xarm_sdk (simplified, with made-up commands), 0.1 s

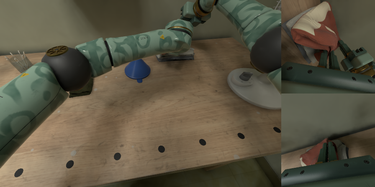R 840 -201 992, 64 24 -73, 14 -97 -19, 4. L 723 -160 983, 86 -28 -43, 37 -24 90, 8. Base. Head 0 50. Camera 202 0 1237, 64 0 -77, 0 -100 0
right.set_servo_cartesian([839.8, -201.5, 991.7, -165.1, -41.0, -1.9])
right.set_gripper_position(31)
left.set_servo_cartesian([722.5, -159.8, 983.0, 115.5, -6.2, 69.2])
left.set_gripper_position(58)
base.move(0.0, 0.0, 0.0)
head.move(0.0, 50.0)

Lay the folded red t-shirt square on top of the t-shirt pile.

right.set_servo_cartesian([840.5, -208.7, 982.4, -165.0, -41.2, -2.0])
right.set_gripper_position(0)
left.set_servo_cartesian([723.0, -166.9, 976.1, 114.6, -4.9, 69.3])
left.set_gripper_position(50)
base.move(0.2, 0.0, 0.0)
